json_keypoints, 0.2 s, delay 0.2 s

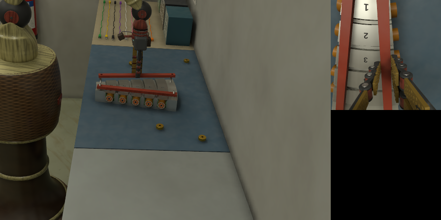R 526 78 108, 0 0 -100, -24 97 0, 20. Base. Camera 641 -1599 935, 1 86 -51, 99 4 10
{"arm": {"points": [526.3, 77.3, 227.9, 530.8, 58.4, 107.9, 521.3, 97.0, 108.0]}, "base": [0.0, 0.0, 0.000]}

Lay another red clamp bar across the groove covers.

{"arm": {"points": [528.3, 75.9, 226.9, 531.5, 61.8, 106.9, 524.4, 90.9, 107.0]}, "base": [0.1, 0.1, 0.000]}
